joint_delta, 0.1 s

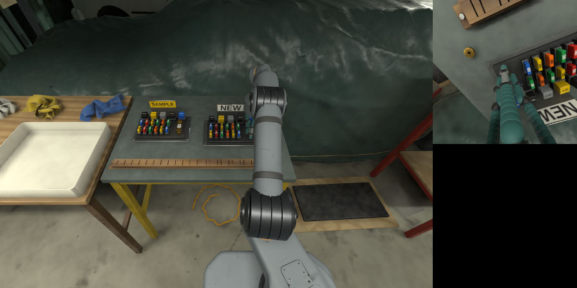R joints -21 26 63 49 -24 82 129, 702 5 54, -1 0 -100, -37 93 1, 23. Torso joints 783. Base. Head 0 49. Camera 19 169 755, 66 0 -75, 0 -100 0

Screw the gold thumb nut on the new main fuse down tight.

R497505499503501498510515
